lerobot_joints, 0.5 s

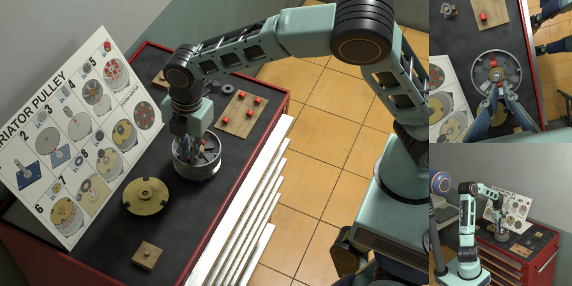R joints -42 29 -30 102 18 53 94, 490 161 78, 0 1 -100, -100 0 0, 13. Torso joints 428. Base. Camera 89 809 1085, 29 -55 -78, -89 -46 0
{"j1.pos": -42.4, "j2.pos": 29.4, "j3.pos": -30.1, "j4.pos": 102.1, "j5.pos": 18.4, "j6.pos": 53.2, "j7.pos": 94.1, "grip.pos": 9, "t1.pos": 427.8, "forward.pos": 0.0, "left.pos": 0.0, "turn_left.pos": 0.0}

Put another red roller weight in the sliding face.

{"j1.pos": -42.5, "j2.pos": 29.0, "j3.pos": -30.2, "j4.pos": 101.8, "j5.pos": 18.1, "j6.pos": 53.8, "j7.pos": 94.1, "grip.pos": 20, "t1.pos": 427.8, "forward.pos": 0.0, "left.pos": 0.2, "turn_left.pos": 0.0}
